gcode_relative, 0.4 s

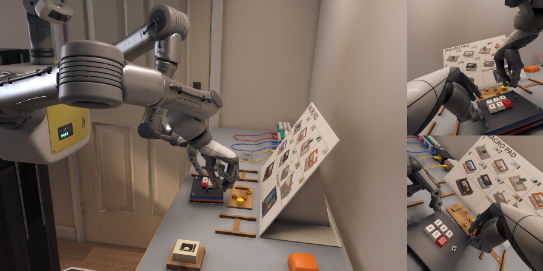R 615 -62 63, -1 0 -100, 95 32 -1, 6, tips 17 39 134, 27 62 136, 6 60 135, -12 47 60. L 568 53 60, 48 -37 -79, -87 -16 -46, 29, tips 13 -19 136, 26 -65 135, 7 -65 136, -11 -44 71. Base. Camera 708 -917 481, -16 94 -30, 98 18 2

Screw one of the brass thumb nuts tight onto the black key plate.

T1 G91 G1 X-0.2 Y-0.8 Z0.1 A0.0 B0.0 C0.0 S0.0
T2 G91 G1 X1.3 Y-1.7 Z2.2 A-0.8 B0.2 C0.0 S23.0
T2 M100 (thumb) 2.8 -17.4 -0.4
